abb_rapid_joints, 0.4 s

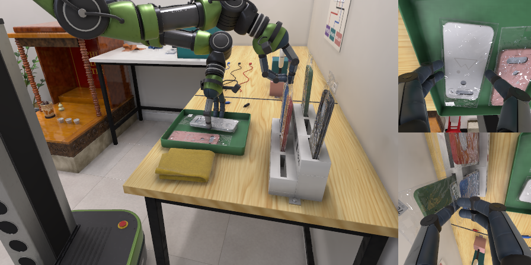R joints -23 34 60 -46 -45 -124, 775 -23 989, 40 -5 -92, -89 23 -40, 0, tips 0 -15 149, 12 -4 135, -12 -4 135. L joints -10 27 53 39 -89 75, 585 62 832, 0 0 -100, -36 -93 0, 76, tips 0 47 145, 12 -46 147, -12 -46 147. Torso joints 730. Base. Camera 568 -723 1203, -4 88 -47, 100 2 -4
T_ROB_R: MoveAbsJ [-22.5,33.8,60.1,-45.7,-44.9,-124.2], vmax, fine, tool0;
T_ROB_R: g_MoveTo 0.0;
T_ROB_R: Set_thumb [0.0,-15.4,148.6];
T_ROB_R: Set_index [11.5,-3.9,134.9];
T_ROB_R: Set_middle [-11.5,-3.9,134.9];
T_ROB_L: MoveAbsJ [-9.9,27.0,52.7,39.3,-89.0,74.7], vmax, fine, tool0;
T_ROB_L: g_MoveTo 76.1;
T_ROB_L: Set_thumb [0.0,46.9,145.5];
T_ROB_L: Set_index [11.5,-46.3,146.5];
T_ROB_L: Set_middle [-11.5,-46.2,146.5];
Set_torso [729.6];
Set_base [0.0,0.0,0.0];

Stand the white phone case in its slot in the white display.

T_ROB_R: MoveAbsJ [-22.7,33.0,63.2,-44.2,-46.6,-126.2], vmax, fine, tool0;
T_ROB_R: g_MoveTo 26.8;
T_ROB_R: Set_thumb [0.0,-29.7,145.9];
T_ROB_R: Set_index [11.5,21.2,143.7];
T_ROB_R: Set_middle [-11.5,21.2,143.8];
T_ROB_L: MoveAbsJ [-9.8,22.9,68.4,40.3,-93.6,86.6], vmax, fine, tool0;
T_ROB_L: g_MoveTo 61.1;
T_ROB_L: Set_thumb [0.0,39.5,145.4];
T_ROB_L: Set_index [11.5,-40.4,146.5];
T_ROB_L: Set_middle [-11.5,-40.4,146.5];
Set_base [0.2,0.0,0.0];
